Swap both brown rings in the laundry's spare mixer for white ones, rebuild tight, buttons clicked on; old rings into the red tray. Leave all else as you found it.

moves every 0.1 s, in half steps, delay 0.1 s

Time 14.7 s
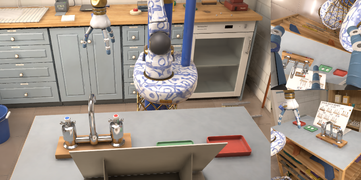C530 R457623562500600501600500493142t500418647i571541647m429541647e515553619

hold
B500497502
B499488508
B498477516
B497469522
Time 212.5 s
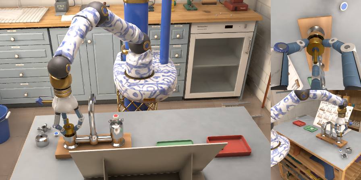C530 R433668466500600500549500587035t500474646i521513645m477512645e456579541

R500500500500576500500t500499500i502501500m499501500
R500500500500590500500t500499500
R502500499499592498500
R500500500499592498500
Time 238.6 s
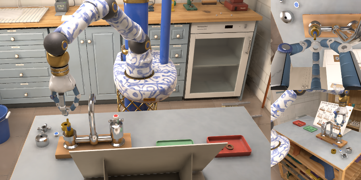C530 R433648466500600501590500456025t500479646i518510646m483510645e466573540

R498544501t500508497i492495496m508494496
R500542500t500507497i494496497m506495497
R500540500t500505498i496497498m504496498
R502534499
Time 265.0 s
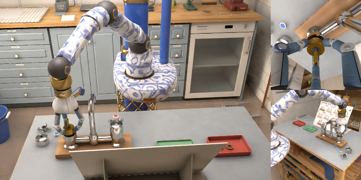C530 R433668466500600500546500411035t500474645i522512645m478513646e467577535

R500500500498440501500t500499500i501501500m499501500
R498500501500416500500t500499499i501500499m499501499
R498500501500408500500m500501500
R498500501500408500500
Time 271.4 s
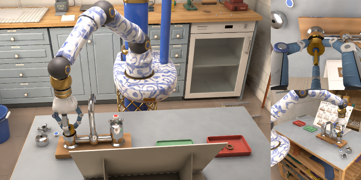C530 R433668467500600500586500450034t500475645i522511645m478513645e464577536

R500498500499586498500t500513495i482491492m518488491
R500498500500552500500t500505499i494497498m507496498
R500498500500508500500t500499500i501500500m500501500
R500498500500460500500t500499500i501501500m499501500
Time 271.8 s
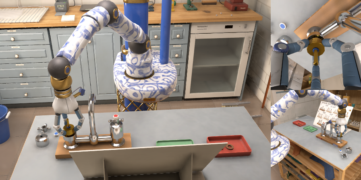C530 R433668466500600500544500410035t500474645i522512645m477513646e468577535

R500498500501424502500t500499499
R498500501501408502500
R500500500500406500500
R500500500500406500500
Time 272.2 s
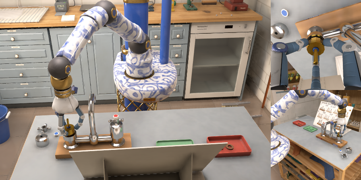C530 R433668466500600500575500433040t500472645i524514645m476514646e465577536

R500498500500406500500i499499499
R500498500500406500500i499498499
R498500501498406501500t500501500
R498500501499408503500
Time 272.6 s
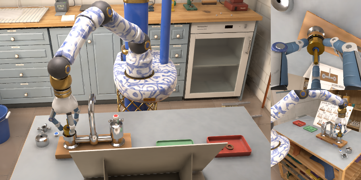C530 R433668466500600500600500509039t500472645i524513645m476515646e461578538

R500500500501406502500e476510511
R500500500500406500500
R498500501500412500500t500496502i502502502m501499501
R501500502500442500500t500502500i495498499m507496498
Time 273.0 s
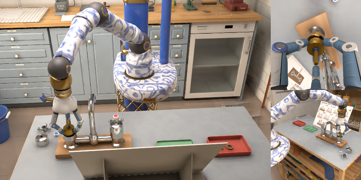C530 R433668466500600500575500566039t500472645i524513645m476515646e456580541

R500500500500476500500t500516494i479489491m522487489
R500500500500502500500t500529486i466481478m534480477
R500498500500522500500t500527486i467481477m534480476
R500498500500552500500t500524488i470483480m531482479
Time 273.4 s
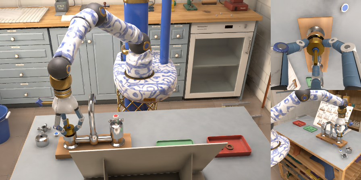C530 R433668466500600500549500587034t500474645i521512645m478513645e454580541

R500498500500578500500t500521490i473485483m528483482
R500498500500590500500t500519491i474486485m526484484
R500498500500592500500t500519492i475487486m525485485
R500498500500594500500t500518492i476487486
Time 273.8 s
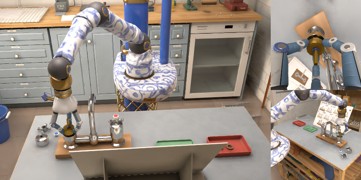C530 R433668466500600500581500559034t500475645i521512645m479513645e458579540

R500498500499594498500i476487487m524485486
R500498500499592498500t500517492i477488487
R500498500500592500500t500517493
R500498500500592500500m523486487
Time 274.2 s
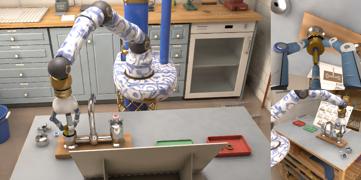C530 R433668466500600500598500483034t500475645i521512645m478513645e462578538

R500498500499592498500
R500498500499592498500
R500498500502586499500t500513495i483491491m518489491
R500498500502552499500t500504499i494497498m506496498
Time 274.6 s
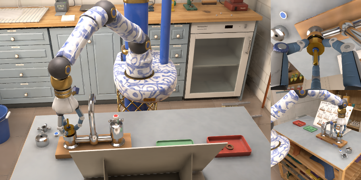C530 R433668466500600499563500423034t500474645i521512645m478513645e466577536

R498498501500510500500t500499500i501500500m499500500
R498498501498456501500t500499500i501501500m499501500
R498500501500412500500t500499500m499500500
R500500500500394500500
